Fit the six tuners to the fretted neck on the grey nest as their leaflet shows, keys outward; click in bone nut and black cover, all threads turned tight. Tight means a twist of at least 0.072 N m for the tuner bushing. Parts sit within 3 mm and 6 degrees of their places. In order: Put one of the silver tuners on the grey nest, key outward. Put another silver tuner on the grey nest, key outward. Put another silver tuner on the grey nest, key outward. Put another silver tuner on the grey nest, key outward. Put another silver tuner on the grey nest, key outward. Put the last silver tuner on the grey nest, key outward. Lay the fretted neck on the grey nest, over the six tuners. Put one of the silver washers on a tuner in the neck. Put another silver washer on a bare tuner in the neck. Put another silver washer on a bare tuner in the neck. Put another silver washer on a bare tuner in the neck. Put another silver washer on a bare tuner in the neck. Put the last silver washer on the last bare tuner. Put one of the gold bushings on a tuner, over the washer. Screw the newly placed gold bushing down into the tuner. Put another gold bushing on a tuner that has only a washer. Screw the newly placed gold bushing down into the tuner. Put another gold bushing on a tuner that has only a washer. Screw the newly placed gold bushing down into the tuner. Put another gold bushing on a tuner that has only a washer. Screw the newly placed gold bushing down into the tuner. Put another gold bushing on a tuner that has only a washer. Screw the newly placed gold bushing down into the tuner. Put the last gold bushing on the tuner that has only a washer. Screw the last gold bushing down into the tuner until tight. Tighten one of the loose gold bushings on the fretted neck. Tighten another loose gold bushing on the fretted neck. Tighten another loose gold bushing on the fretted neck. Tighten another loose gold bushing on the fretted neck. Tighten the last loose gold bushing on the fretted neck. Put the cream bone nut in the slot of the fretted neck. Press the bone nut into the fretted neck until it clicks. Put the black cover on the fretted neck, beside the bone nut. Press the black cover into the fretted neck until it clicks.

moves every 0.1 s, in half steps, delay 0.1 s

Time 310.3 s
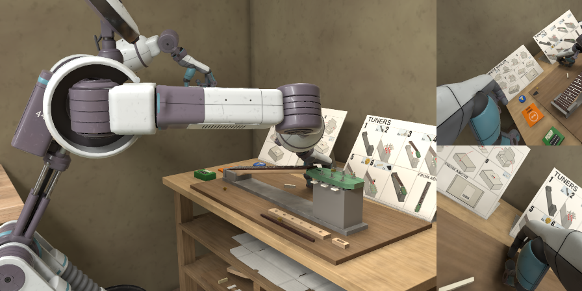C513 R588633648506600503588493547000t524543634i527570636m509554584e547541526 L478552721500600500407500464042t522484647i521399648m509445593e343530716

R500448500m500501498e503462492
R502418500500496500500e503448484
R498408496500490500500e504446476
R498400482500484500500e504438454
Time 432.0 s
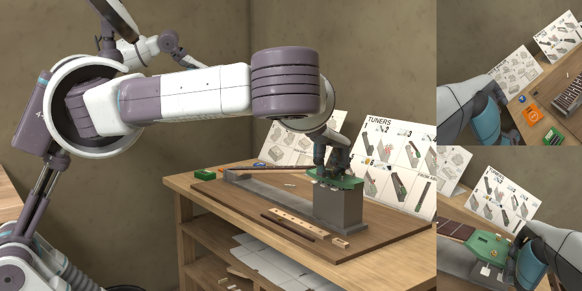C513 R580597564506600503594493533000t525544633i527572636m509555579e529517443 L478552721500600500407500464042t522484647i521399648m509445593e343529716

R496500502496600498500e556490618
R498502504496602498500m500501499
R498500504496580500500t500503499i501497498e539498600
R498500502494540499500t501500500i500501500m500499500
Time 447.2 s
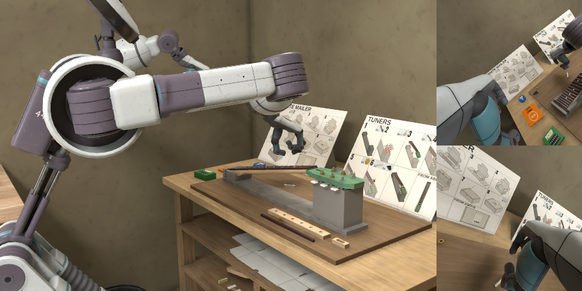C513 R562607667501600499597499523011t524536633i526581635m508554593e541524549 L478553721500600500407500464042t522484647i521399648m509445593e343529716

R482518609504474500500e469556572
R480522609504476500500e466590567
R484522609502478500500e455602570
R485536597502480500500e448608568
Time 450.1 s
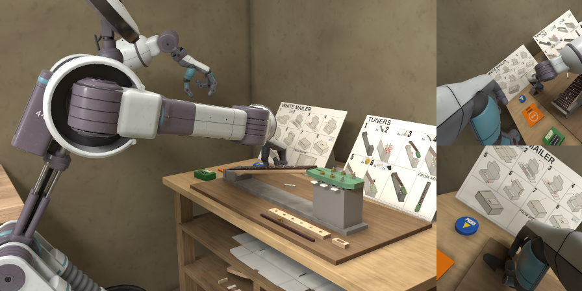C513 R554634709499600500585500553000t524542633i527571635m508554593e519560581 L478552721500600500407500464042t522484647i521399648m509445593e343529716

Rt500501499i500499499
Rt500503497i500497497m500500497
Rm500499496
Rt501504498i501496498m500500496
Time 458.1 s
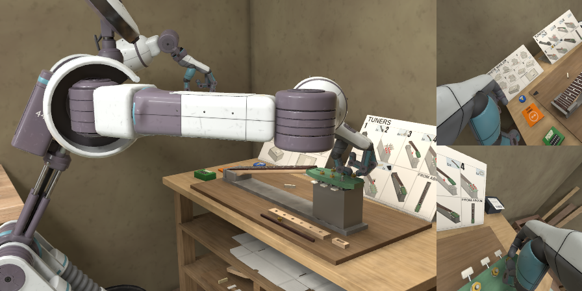C513 R594596562500600502586501450000t524543633i528571635m509555579e540536462 L478553721500600500407500464042t522484647i521399648m509445593e343529716

hold
R498502500498498500500t500498500i500501500
Rt500498500i499502500
R500500500t500495500i499505500
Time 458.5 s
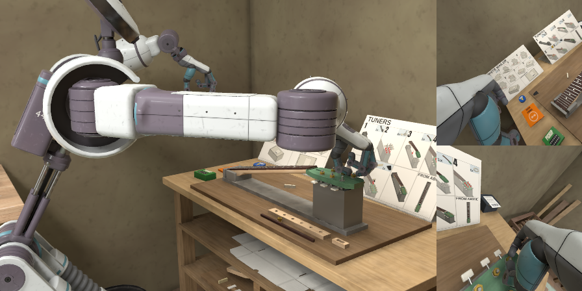C513 R594597562500600500585500448002t524542633i527572635m509555579e541537465 L478552721500600500407500464042t522484647i521399648m509445593e343529716

Rt500497500i499505500
Ri500504500m500499503
R500500498500484500500t500502500i501500500m500500507
R502500500500446502500i500499500m500500507e479490446
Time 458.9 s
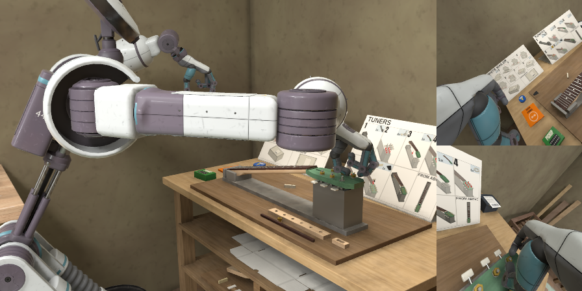C513 R594597562500600500586500449007t524539633i527577635m509555581e541536465 L478552721500600500407500464042t522484647i521399648m509445593e343529716

R504500500502412502500m500500508
R502498498502398500500m500500506e456492408
R502500498504400500500m500500505
R504498500504406500500
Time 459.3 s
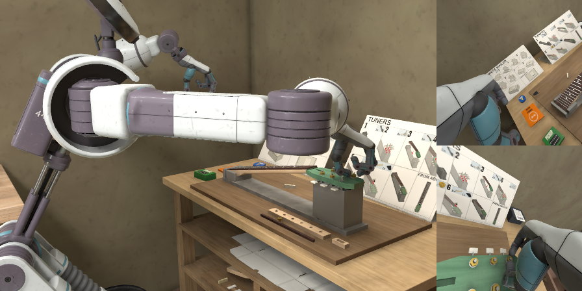C513 R594597562500600498600501509005t524540633i526576635m509555591e535535452 L478552721500600500407500464042t522484647i521399648m509445593e342529716

R504498500504412500500e467488445
R504500500504420502500
R504500500504428502500
R504502502506430503500e493502489
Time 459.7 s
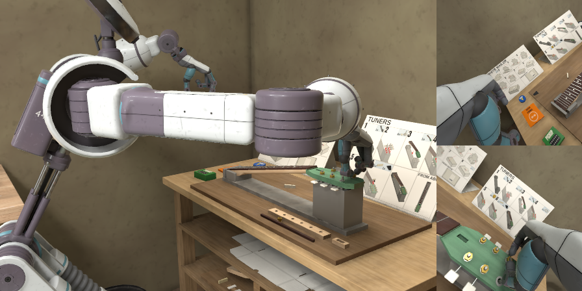C513 R595596562500600498576502565004t524541633i526576635m509555592e529533442 L478552721500600500407500464042t522484647i521399648m509445593e342529716

R504500502506432503500m500500501
R504498502504434500500i500499500
R502500504502434502500t500504500i500496500
R502500504502432502500t500505500i500495500e517540530
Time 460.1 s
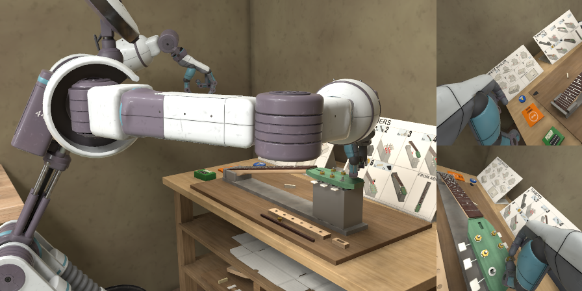C513 R595596563501600499536501593004t524541633i526575635m509555593e529534442 L478552721500600500407500464042t522484647i521399648m509445593e342529716

R500502504502440502500i500495500
R500502502502468502500t500499500i501495500
R500500500500502502500t500499499i500499499
R500502498500538502500t500503498i500497498m500500498
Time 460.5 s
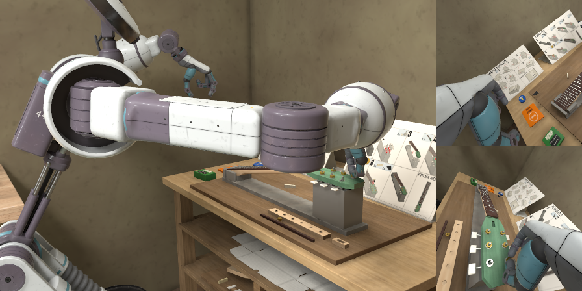C513 R595596563500600500505500600000t524543634i527571636m509555593e532540447 L478552721500600500407500464042t522484647i521399648m509445593e343529716

R500502496500562500500t501504498i501497498m500499496
R498500496500570498500t501505498i501496498
R498500496500570498500i501495497m500500496e486474477
R498500498500570498500t501506498i501494497m500500496e491470485
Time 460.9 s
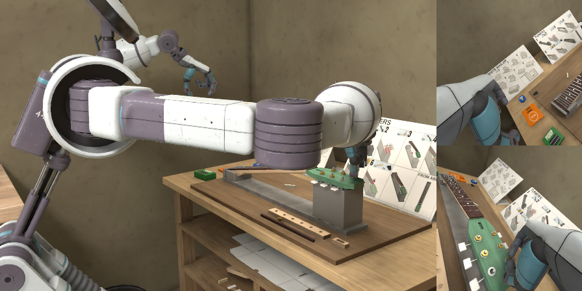C513 R595596563500600500546501589000t524544633i527571635m509554589e529538442 L478552721500600500407500464042t522484647i521399648m509445593e343529716

R498500498500570498500m500500496
R498500498500570498500i501493497m500500496
R496502498498576500500t500506497m500500496e514494521
R496502500498584500500
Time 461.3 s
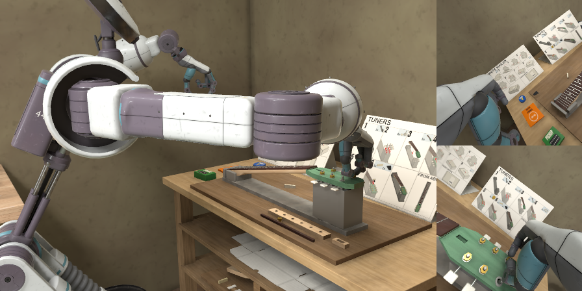C513 R595596562499600500584500554000t524544633i527571636m509554584e529534441 L478552721500600500407500464042t522484647i521399648m509445593e343529716

R496502500498590498500m500500497
R496502500498596498500e538498568
R496502502496600498500m500501498
R496502502496604500500m500501498e547502603
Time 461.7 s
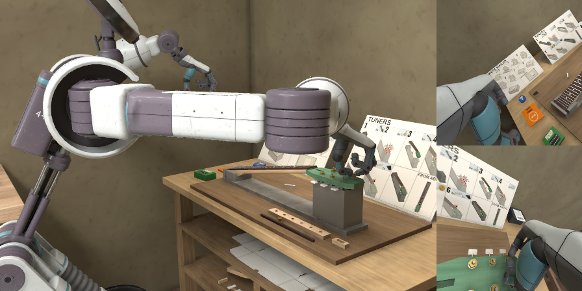C513 R594596562499600502599501490000t524544633i527571636m509554580e535534450 L478552721500600500407500464042t522484647i521399648m509445593e343529716

R496500502496578500500t500503499i500497499m500500499
R498500502494538499500t500501500i500501500m500499501
R500500500496486500500t500499500
R502502498498434500500i500501500e477492446
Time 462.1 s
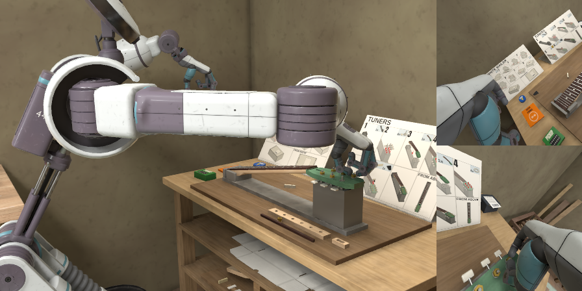C513 R594596562500600501586500449000t524544633i527572636m509554580e541535465 L478553721500600500407500464042t522484647i521399648m509445593e343529716

R502500496500406502500t500498500i500501500
R502500496500398502500t500498500i499502500e458494414
R502500500502400500500t500498500i499503500
R502500502504406500500i500502500e462498434
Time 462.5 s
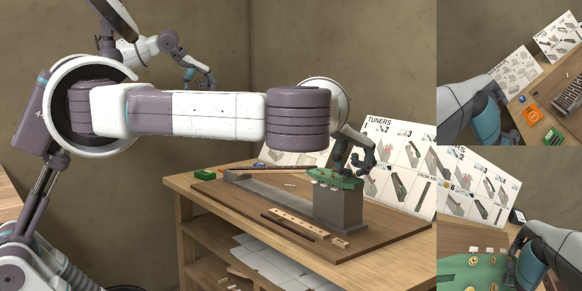C513 R594597562499600498599501513002t524542633i527574636m509554580e535533451 L478552720500600500407500464042t522484647i521399648m509445593e342529716

R504500502506414503500i500502500m500500502e470488451
R504500500504422502500m500500504
R502502498504428502500
R504498500506432501500
